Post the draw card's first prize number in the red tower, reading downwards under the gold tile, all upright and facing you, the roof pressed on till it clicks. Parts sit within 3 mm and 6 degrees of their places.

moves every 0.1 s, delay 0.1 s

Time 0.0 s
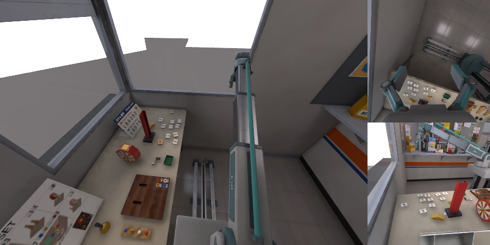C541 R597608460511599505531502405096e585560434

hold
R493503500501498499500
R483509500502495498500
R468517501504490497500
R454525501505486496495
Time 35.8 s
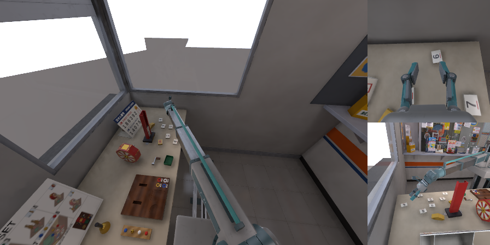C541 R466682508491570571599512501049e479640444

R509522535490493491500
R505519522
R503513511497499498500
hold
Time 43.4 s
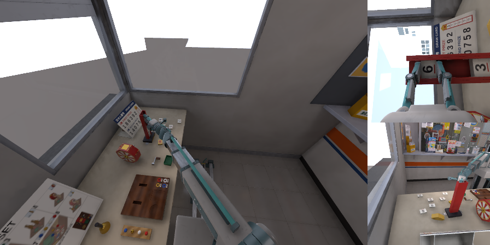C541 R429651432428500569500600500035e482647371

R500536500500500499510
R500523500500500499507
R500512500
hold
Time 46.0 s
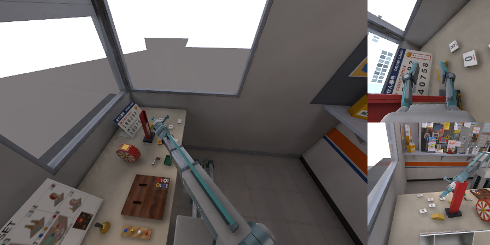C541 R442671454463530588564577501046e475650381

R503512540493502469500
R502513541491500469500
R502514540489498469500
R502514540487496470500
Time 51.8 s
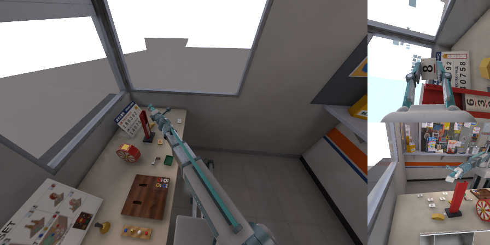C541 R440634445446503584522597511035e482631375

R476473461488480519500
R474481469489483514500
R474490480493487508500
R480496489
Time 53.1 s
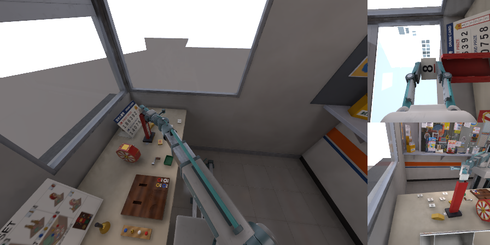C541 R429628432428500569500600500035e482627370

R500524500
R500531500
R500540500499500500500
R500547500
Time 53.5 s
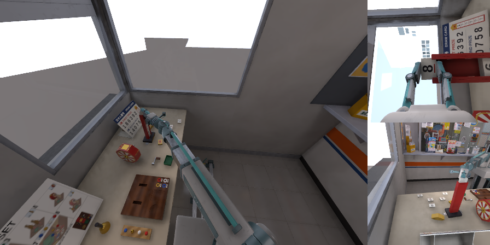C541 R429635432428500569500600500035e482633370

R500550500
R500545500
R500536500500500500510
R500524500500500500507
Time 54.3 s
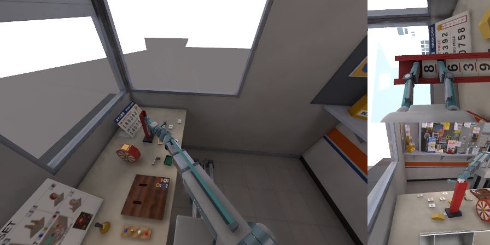C541 R429655432428500569500600500042e482650371

hold
R507500494
R514500487
R521500481501502498500
R525501480502504495500
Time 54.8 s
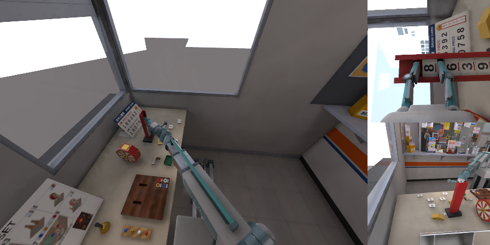C541 R430656431428500569500600500042e483650369

R526505484504509488500
R526509490506512482500
R526513497506515477503
R525515501506515474500
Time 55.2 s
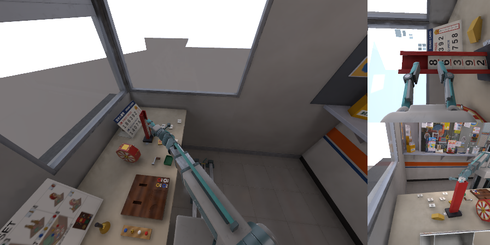C541 R438657425433504574509600503042e487649361

R523515504504514474500
R521515504503512475500
R519514505502510476500
R518515506500508476500
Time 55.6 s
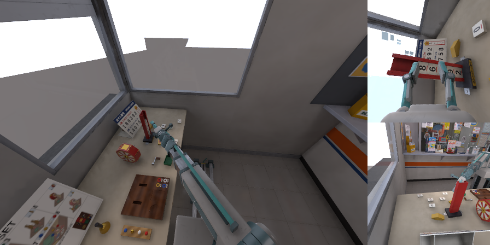C541 R445661426448516584536593505045e487647357

R517515506499507476503
R518517507497506474500
R519519507496505472500
R520520508494505470500
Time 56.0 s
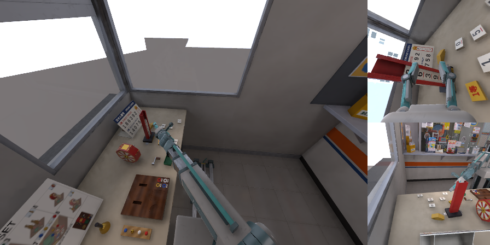C541 R451665428460528588558581501048e485645356

R520521508492503469500
R519521508491502469500
R518521508489500469500
R517522508487498470500
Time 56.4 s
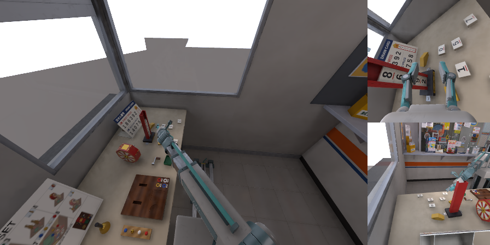C541 R457672430475544586580559493048e483643360

R517522508486496471500
R516523507484494472500
R515523507483493474500
R513523506482491476500
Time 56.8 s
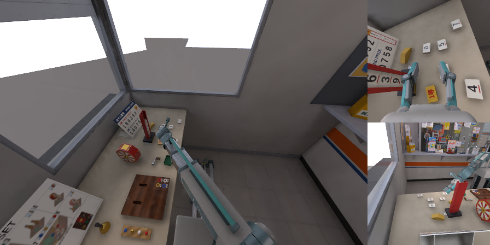C541 R462678433489561578595530490048e481640366

R511523505482491478500
R509523504485492483500
R506522503489495488500
R504517502493497494500
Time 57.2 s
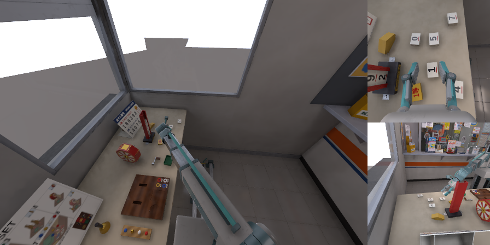C541 R466685434499576565600506495048e478639375

hold
hold
R501502500
hold
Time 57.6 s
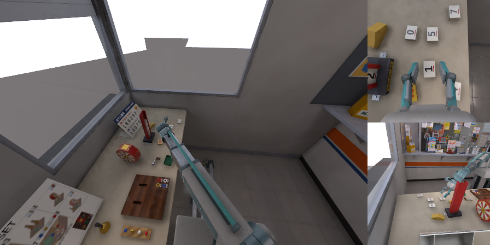C541 R467690435501580561600500498048e478641378

hold
R500510500
R500518500
R500525500
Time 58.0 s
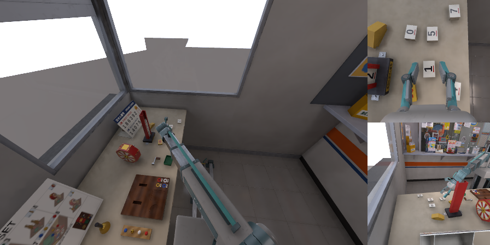C541 R467690435501580560600500498048e478642378

R500526500
R500523500
R500520500
R500513500
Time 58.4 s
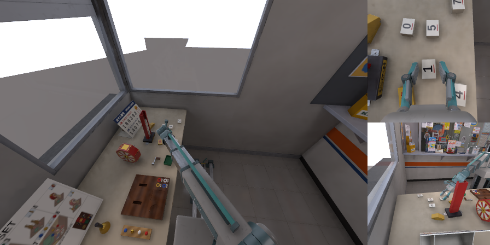C541 R467698435501580560600500497048e478648378

hold
hold
R500501500500500500474
hold
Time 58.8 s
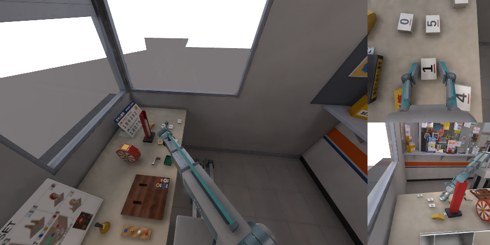C541 R467701435501580561600500498048e478651378

hold
hold
hold
hold
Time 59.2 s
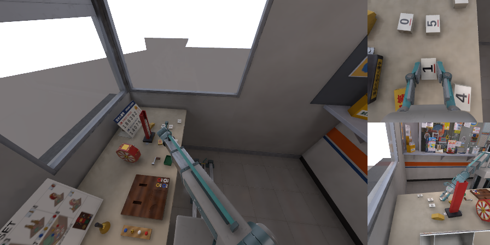C541 R467701435501580561600500498035e478651379

hold
hold
R500488500501501500500
R500476500503502502500
R499465500508505507500
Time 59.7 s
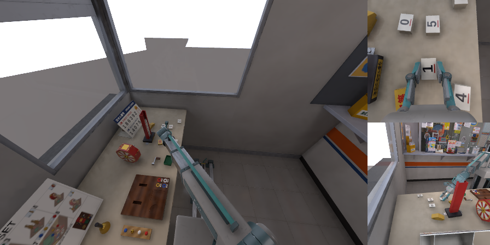C541 R467700435501579561600500497035e478651378

R498460500514509512500
R496458500519511517500
R494457500521511520500
R492456499521510522500
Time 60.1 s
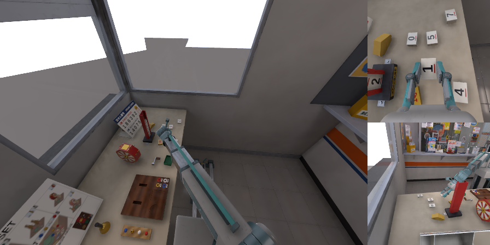C541 R466688435498570571599513489035e479645374

R491455499520508524500
R489455499519507526500
R488455498518505527500
R487454498516503528500
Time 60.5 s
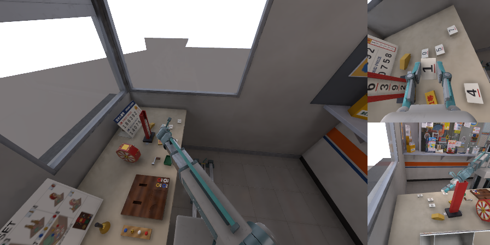C541 R464674435490552585591539486035e481642366

R486454497515500529500
R485454497513498530500
R484454497512496531500
R482454497510494531500
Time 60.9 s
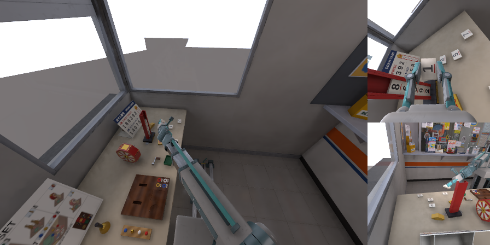C541 R459660434478534592575566493035e483639361

R480453497508492531500
R478453497506489530500
R477454496504488529500
R478460497502488525500
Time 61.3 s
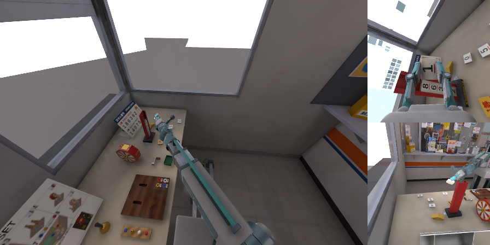C541 R453646433463516591550587505035e486635359

R481467497500489521500
R483471498499489518500
R481472498497488517500
R475469498495485518500
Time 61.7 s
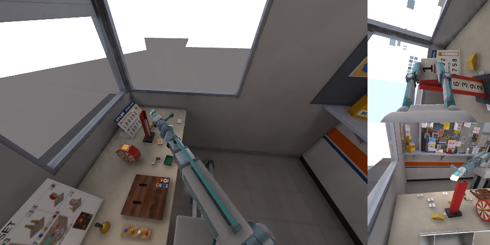C541 R447636432450505586528595511035e487632361

R468469498492483519500
R463473498489481519500
R462480498489482516500
R466489499491486510500
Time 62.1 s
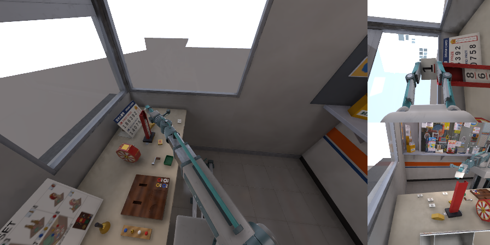C541 R438627432435500576507600506035e486627365

R473496500
R483499500497495502500
R491500500499498501500
hold
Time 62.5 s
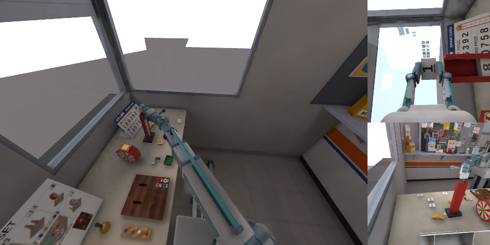C541 R430625432428500569501600500035e482625370

hold
hold
hold
R501507500
R501513500500501500500
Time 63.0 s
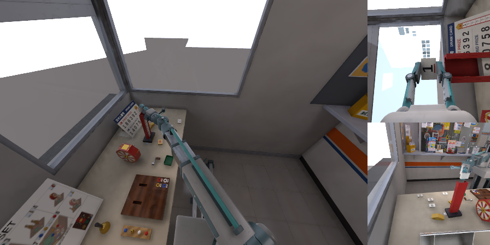C541 R429625432428500569500600500035e482625370

R501518500
R500519500
R500520500
R500522500
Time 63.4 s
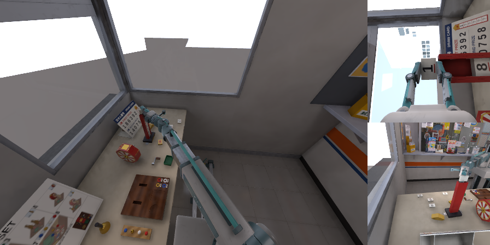C541 R429630432428500570500600500035e482629370

R500529500
R500536500
R500537500
R500533500500500500510
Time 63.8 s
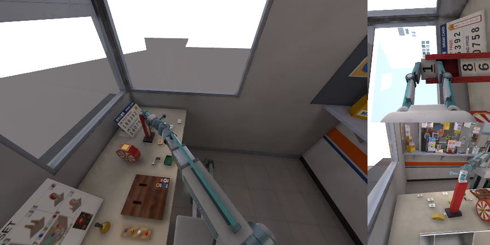C541 R429639432428500570500600500035e482635370

R500523500500500500507
hold
hold
hold
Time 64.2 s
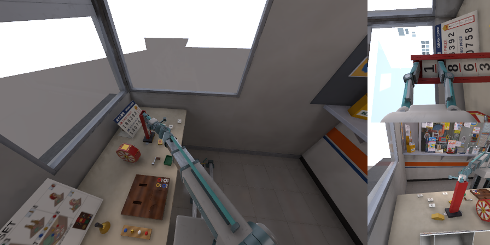C541 R429646432428500570500600500042e482643370

hold
hold
R507500494
R514500487
R521501481501502498500
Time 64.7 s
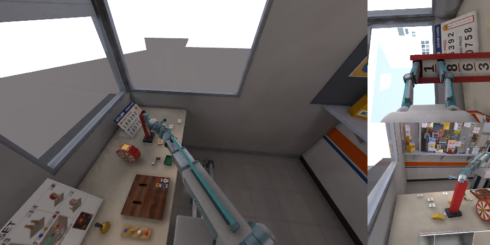C541 R430647431428500570500600500042e482643370

R524502478503504495500
R523508480505509488500
R521513483507512482503
R519519487507514476500
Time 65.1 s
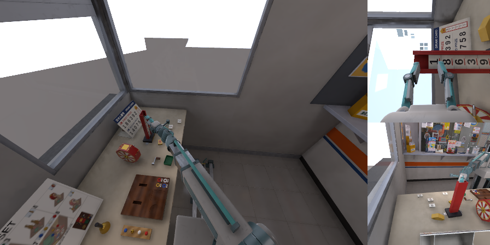C541 R437648425432502573507600503042e487643363

R517521490507514474500
R513520493505511477500
R509516496503509481500
R507513498502506486500
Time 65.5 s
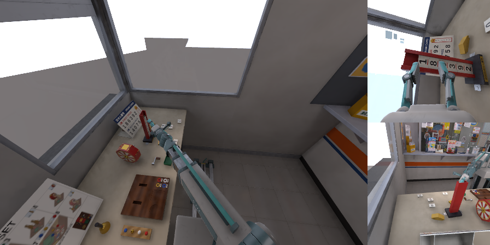C541 R442653422444512582532595507045e486642354

R505511498501505487500
R504511497501504488500
R506514497500504484500
R508519497499505479503
